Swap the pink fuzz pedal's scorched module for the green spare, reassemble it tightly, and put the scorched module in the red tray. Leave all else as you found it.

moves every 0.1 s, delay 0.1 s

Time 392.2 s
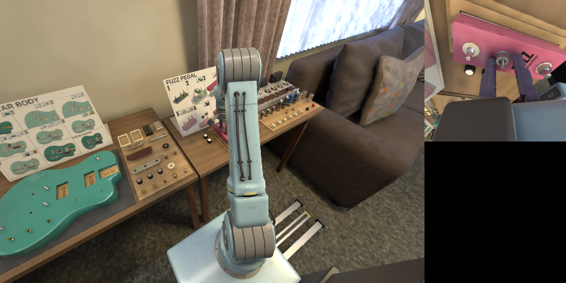C547 R514646414500600500594500465023e517543351

R501500495501442501500
R502500494500443500500
R503500495500442500500
R504500496500442501500
R505500497500443501500
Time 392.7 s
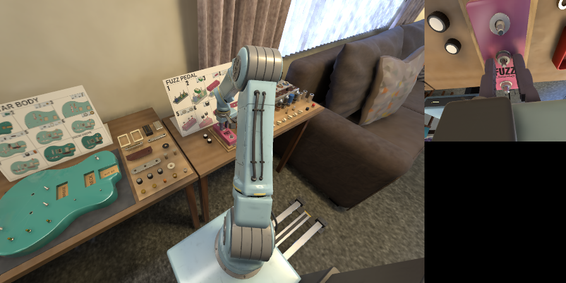C547 R514646411500600500573500568023e528542350

R505500498501444501500
R505500499501445501500
R506500500500445500500
R505500502500447500500e522508503
R504500503500450501500
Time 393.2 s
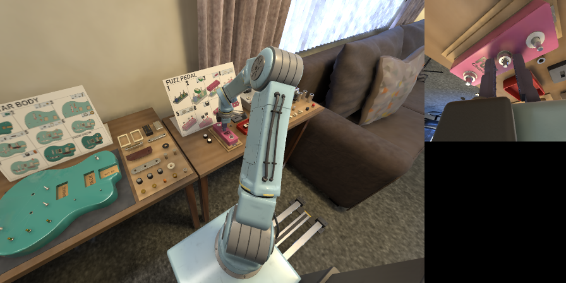C547 R517646410500600500474500597023e539544350

R503500504500459501500
R500500504500471500477
R499500502500485500500
hold
hold
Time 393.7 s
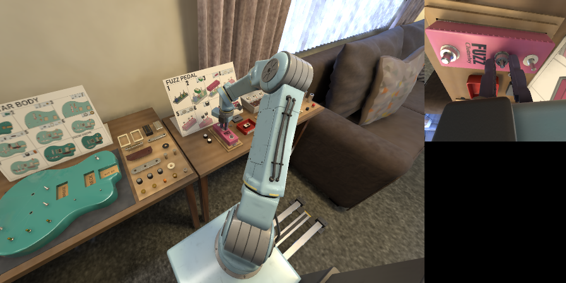C547 R518646412500600500421500561017e546547352

hold
hold
hold
hold
R501500498500514500500
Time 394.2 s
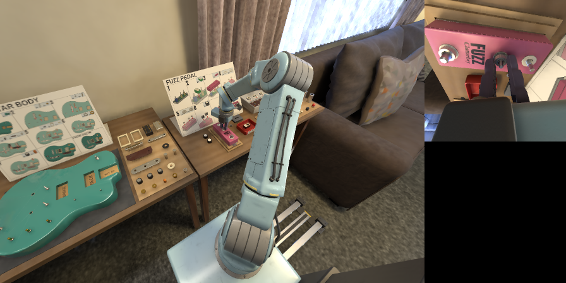C547 R517646412500600500420500560015e546547352

R500500497499528500500
R499501497499539499500
R499501497499549499500
R498501497499555499500
R498501498499557499500
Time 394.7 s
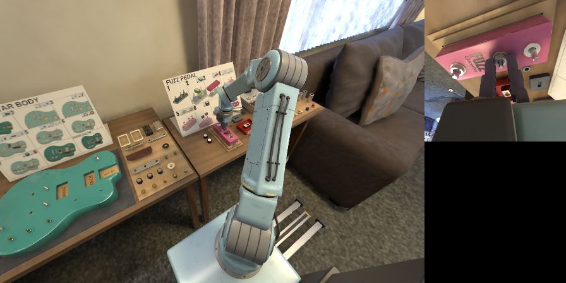C547 R517646411499600500464499593015e541545351

R498501499499558499500
R498501499499557499500
R498501500499558499500
R499501501498559499500
R499501501498561499500e481500501
